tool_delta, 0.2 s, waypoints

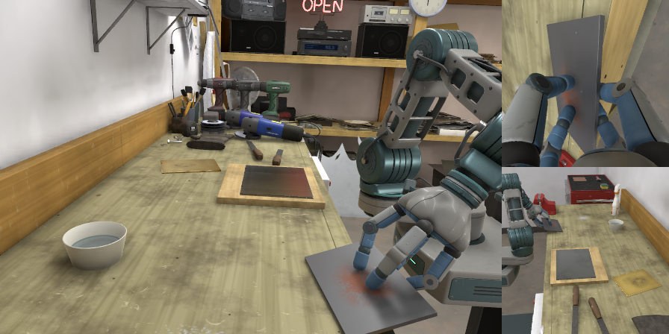R 215 310 494, -59 80 -7, 65 43 -63, 32, tips 0 -33 162, 18 0 159, 0 18 159, -35 0 163. Camera 337, 1 28 96, 100 -4 0

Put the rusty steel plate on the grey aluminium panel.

R494496494497502500474t500518495i491500496m500492496r523500492
